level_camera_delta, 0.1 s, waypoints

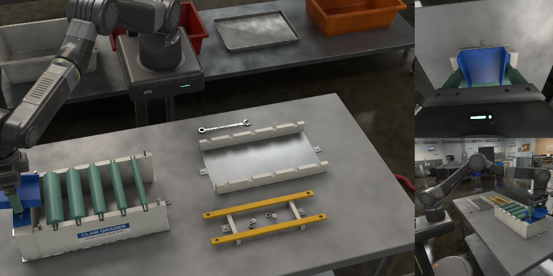R -445 1007 825, -1 100 0, -27 0 96, 94. Base. Camera 1167, 1 70 71, 100 -2 0

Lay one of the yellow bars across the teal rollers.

R501486500500500499500 B500499500
